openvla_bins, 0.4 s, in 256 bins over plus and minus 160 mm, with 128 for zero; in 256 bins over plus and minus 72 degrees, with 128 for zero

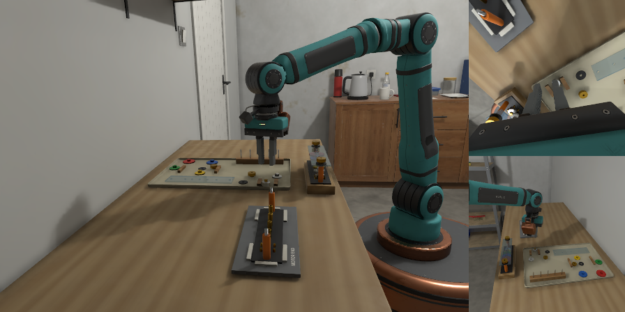R 91 12 908, 5 96 27, -88 -9 48, 22. Camera 1160, -5 -96 -27

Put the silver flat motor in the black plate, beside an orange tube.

129 130 144 129 127 128 52
